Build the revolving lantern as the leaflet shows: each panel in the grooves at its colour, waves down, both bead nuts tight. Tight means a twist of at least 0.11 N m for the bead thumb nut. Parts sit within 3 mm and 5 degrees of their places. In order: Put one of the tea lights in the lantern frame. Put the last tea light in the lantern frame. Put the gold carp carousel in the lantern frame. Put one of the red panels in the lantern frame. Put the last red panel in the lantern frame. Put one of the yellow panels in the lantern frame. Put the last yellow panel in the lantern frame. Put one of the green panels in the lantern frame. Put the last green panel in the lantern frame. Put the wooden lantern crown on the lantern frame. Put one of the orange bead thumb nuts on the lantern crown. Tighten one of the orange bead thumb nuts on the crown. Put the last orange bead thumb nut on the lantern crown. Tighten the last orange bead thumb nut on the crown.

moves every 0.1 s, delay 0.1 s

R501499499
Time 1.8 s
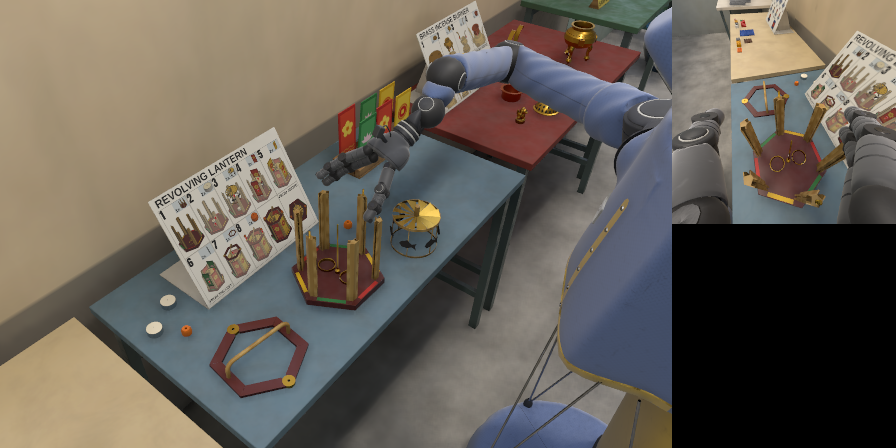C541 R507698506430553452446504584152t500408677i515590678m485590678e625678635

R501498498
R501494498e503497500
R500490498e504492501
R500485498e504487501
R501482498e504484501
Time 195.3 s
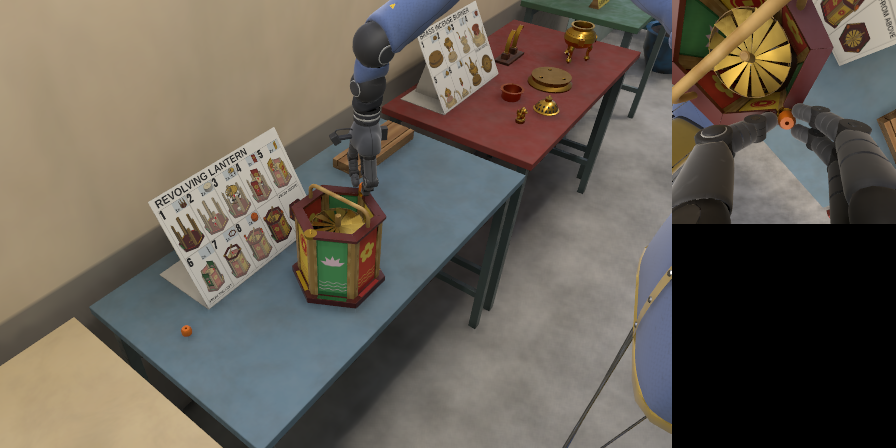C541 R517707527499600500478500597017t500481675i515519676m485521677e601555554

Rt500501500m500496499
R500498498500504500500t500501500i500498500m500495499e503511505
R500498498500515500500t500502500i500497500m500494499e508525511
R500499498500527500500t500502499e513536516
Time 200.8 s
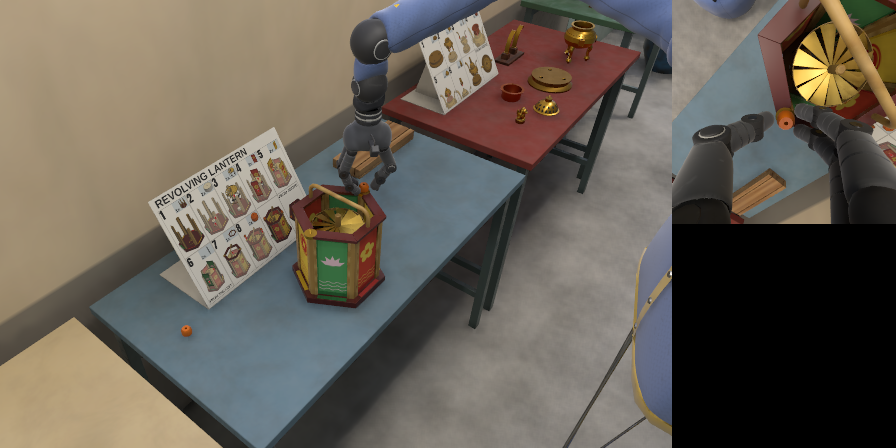C541 R518707528499600501404500471026t500475677i515523678m485524678e612581564

R499498500500455500500
R500498500501457500500
R500499500501457500500
R499498500500454500500
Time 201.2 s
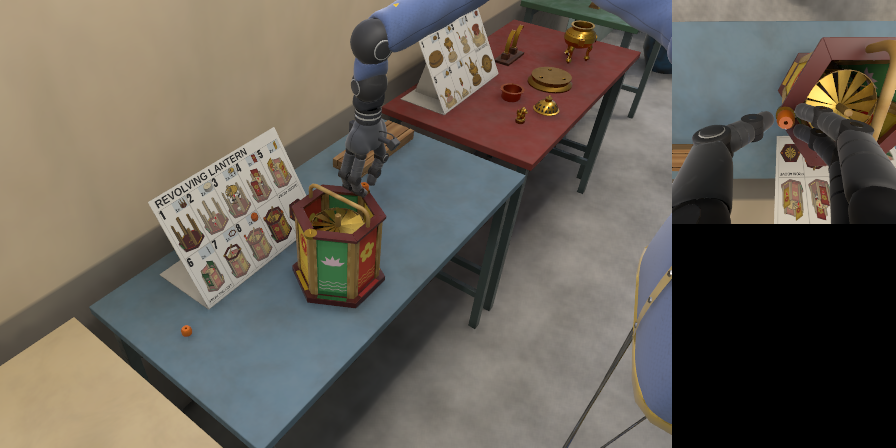C541 R517707529499600501445500416026t500475677i515524678m485524678e611578564

R499498499500453500500
R499498499501453500500
R499498499501452500500e494491496
R499498498500452500500
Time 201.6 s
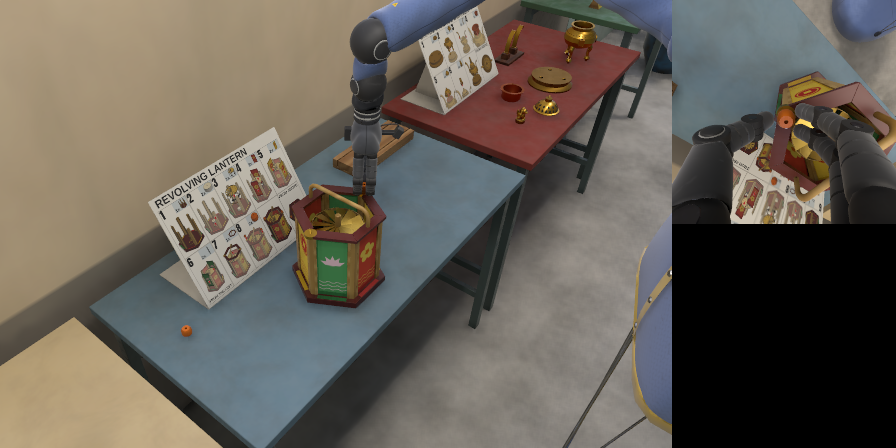C541 R517707529499600501514501401026t500475677i515524678m485524678e610575563

R499498498501452500500e494491496
R499499498501452500500
R499498498500453500500e493490495
R500498498500453500500
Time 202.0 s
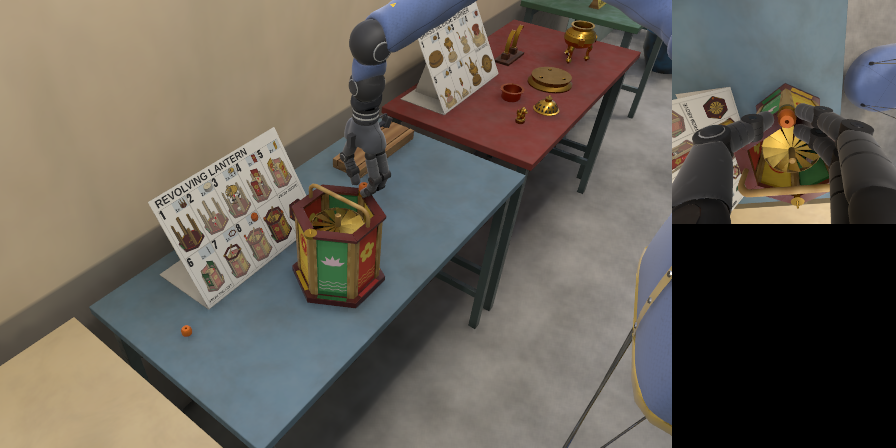C541 R516707529499600501578501437026t500475677i515524678m485524678e607569561

R500498497501452500500
R500498496501452500500e492489494
R500498497500452500500e491488493
R500498497500452500500
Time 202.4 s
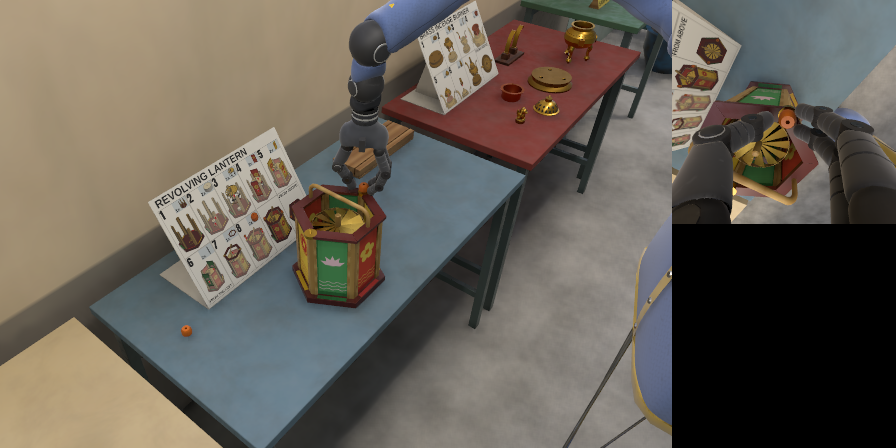C541 R516707528499600501600501506026t500475677i515524678m485524678e604564558

R501499497501453500500
R501498497501453500500e493490494
R502497497500452500500
R502498497500452500500e493488493
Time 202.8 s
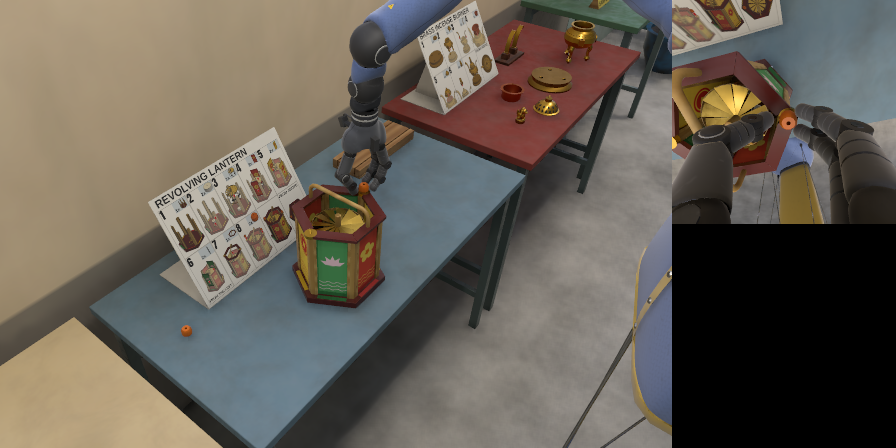C541 R516707528499600501570500571027t500475677i515524678m485524678e602558556

R502498498500452500500
R502498498500453500500t500502500i500499500m500498500
R502499498501458500500t500503500e498501499
R501498498501465500500t500501500m500499500e506516508
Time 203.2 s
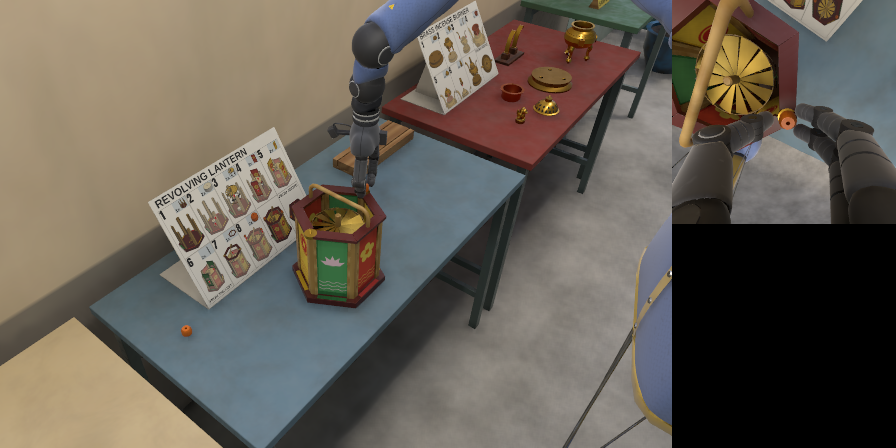C541 R516707527499600501505499600025t500476677i515523678m485524678e600554553

R502499499500478500500t500502500m500499500e508520510
R501499499500492500500t500504498i500497499m500497499
Rt500508497i500494498m500494498
Rm500494498
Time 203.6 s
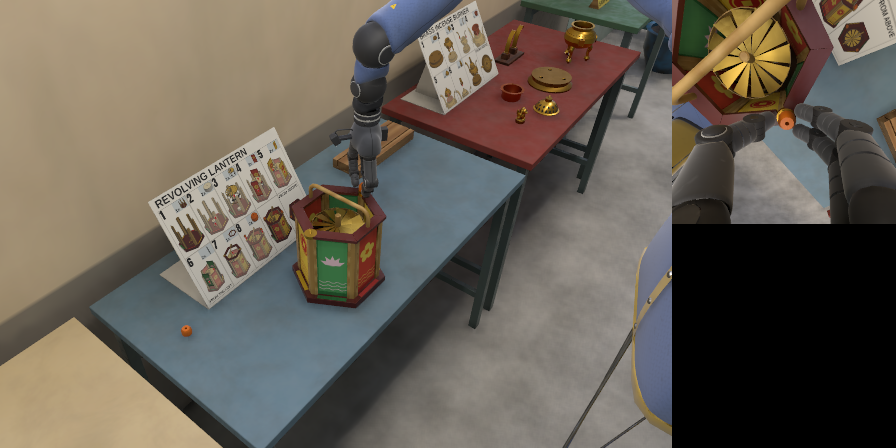C541 R517707527499600501478499598020t500479676i515522677m485522678e602558556

Rt500504499i500497499
R501498499t500501500i500499500
R501498499500508500500e505515507
R500498498500519500500i500500501m500496499e510530513
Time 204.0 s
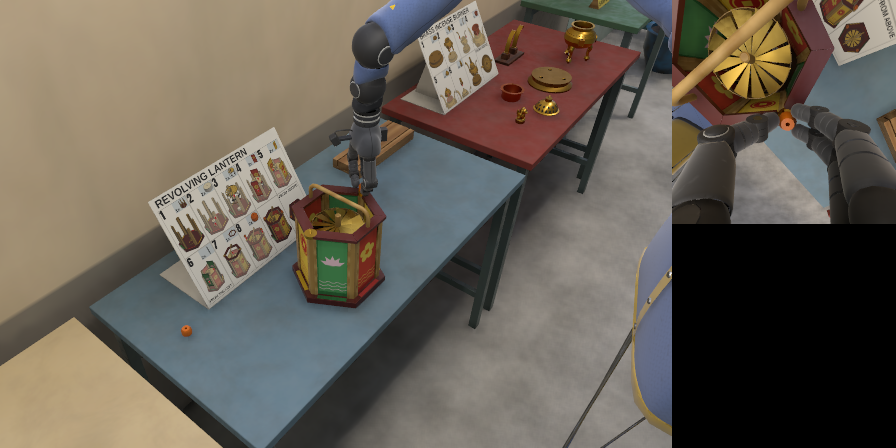C541 R517707527499600501480499598015t500482675i515518676m485521678e603560557

R499499499500531500500e512535514
R499499500500541500500t500502499i500499500m500495499
R499498499500546500500t500503499i500498499m500494498
R499498499500547500500m500495499
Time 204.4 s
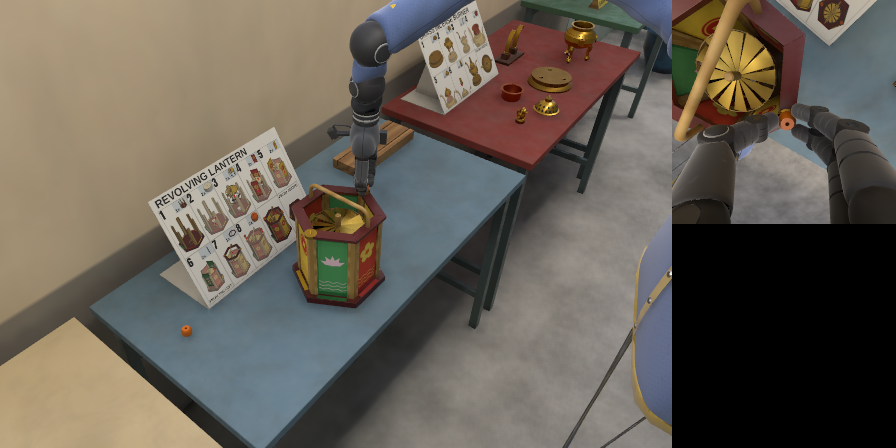C541 R516707528499600501531499595015t500482675i515518677m485521678e607571561

R500499499500547500500t500504499i500497499m500494498
R500499500500548501500t500504499e503512503
R500499500500548501500m500493498
R500498500500547500500
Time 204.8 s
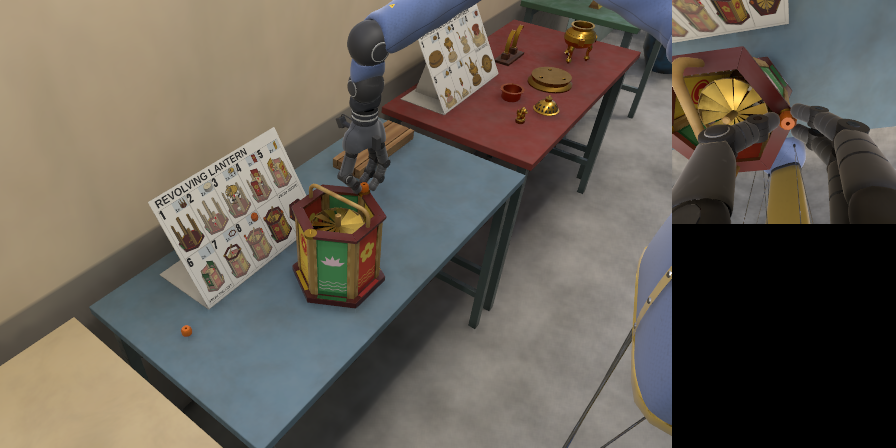C541 R516707528499600501587500549014t500483675i515518677m485521678e609576563

R500499500500547500500
R500499499500546500500e502505502
R501498499500545501500e500501500
R501499499500545501500
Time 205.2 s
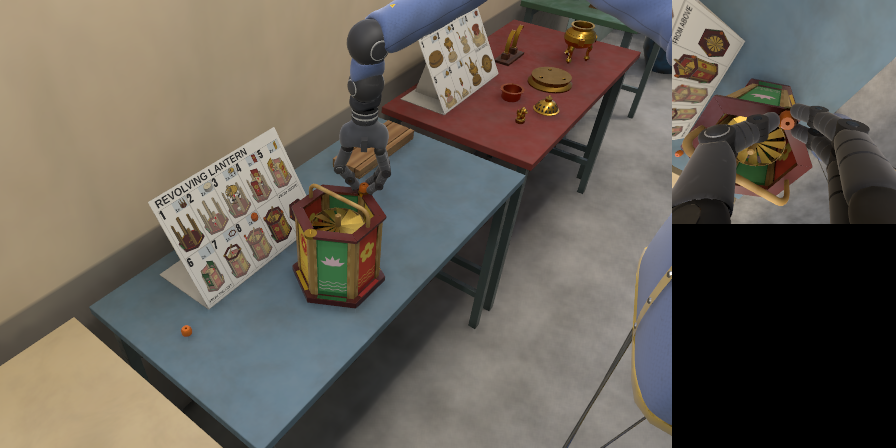C541 R516707529499600501598501480014t500483675i515518677m485521678e610579563

R501499499499546500500
R501499499499547500500e502511502
R501499499500548500500
R501499498500548500500i500498500
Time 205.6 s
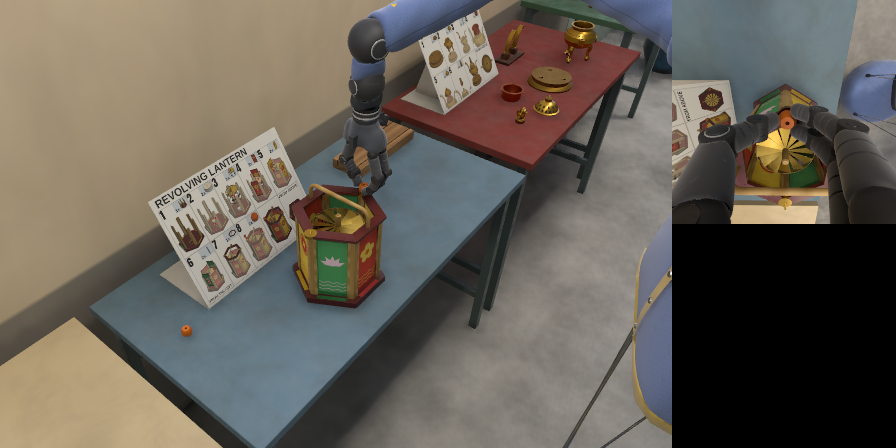C541 R516707529499600500561501421014t500483675i515518677m485520678e612583564

R502499498500548500500e503510502
R501499498500548501500
R501499497500547501500
R502499497500546500500e503509502
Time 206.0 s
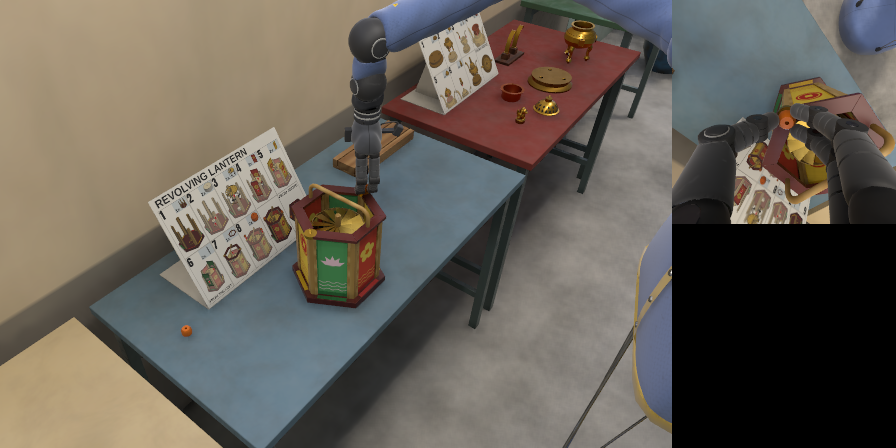C541 R517707529499600501491501400014t500482676i515517677m485519677e614587566

R501499497500546500500
R501499497500545500500t500507498
R501499497499545500500e502508501
R501499497499546500500
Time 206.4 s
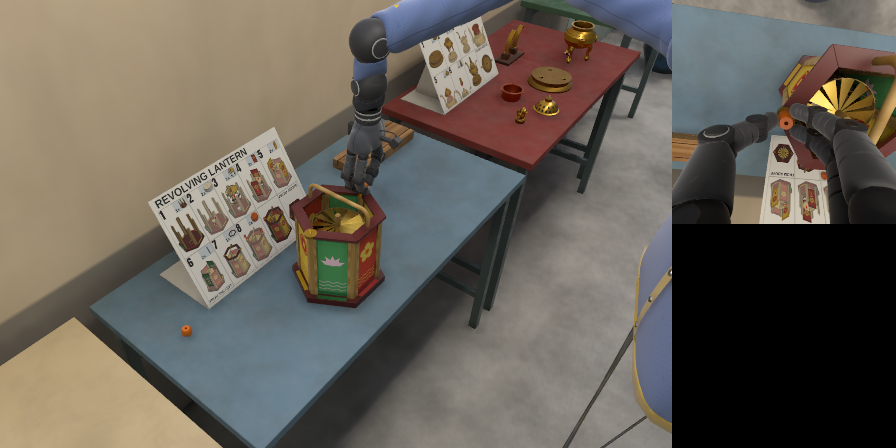C541 R518707529499600501429500430014t500482676i515517677m485519677e614590566

R501499497500546500500
R500499496500545500500e500507501
R500499496500545501500
R500499496500546501500
